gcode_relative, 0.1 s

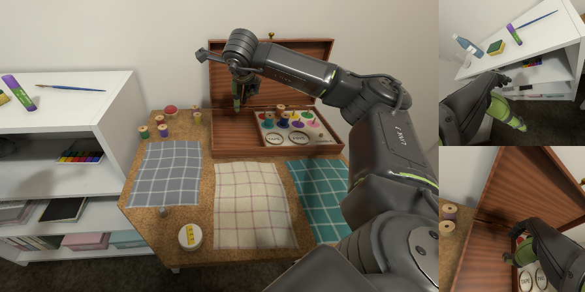R 525 -384 101, 0 0 -100, 63 -77 0, 40, tips 15 20 125, 24 74 126, 6 74 125, -10 40 66, -21 38 59. L 500 250 185, 0 0 -100, -100 0 0, 96, tips 15 12 123, 21 -106 124, 4 -106 125, -13 -107 122, -28 -104 102. Base. Head -31 43. Camera 93 -44 427, 62 -38 -68, -52 -85 0

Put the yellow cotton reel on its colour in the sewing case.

T1 G91 G1 X10.6 Y15.8 Z0.0 A0.0 B0.1 C-0.9 S39.9
